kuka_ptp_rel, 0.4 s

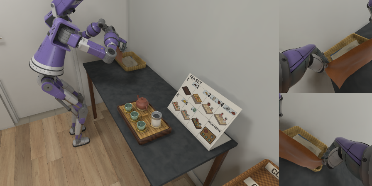R joints 82 22 -60 108 27 -98 63, 534 -22 964, 3 -1 -100, 100 -1 3, 0, tips 14 36 123, 21 47 125, 7 47 122, -13 47 121. L joints 58 33 -23 117 27 -96 33, 533 192 964, 3 0 -100, -100 0 -3, 0, tips 15 -49 120, 23 -57 126, 4 -54 125, -13 -49 122. Torso joints 442. Base. Camera -65 -1518 1636, 38 72 -59, 89 -45 3

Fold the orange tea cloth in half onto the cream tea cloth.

R: PTP_REL {A1 0.82, A2 -0.75, A3 0.10, A4 -5.07, A5 -1.21, A6 4.40, A7 -2.50}
L: PTP_REL {A1 3.12, A2 -2.13, A3 -1.51, A4 -6.64, A5 -2.02, A6 4.02, A7 -1.85}
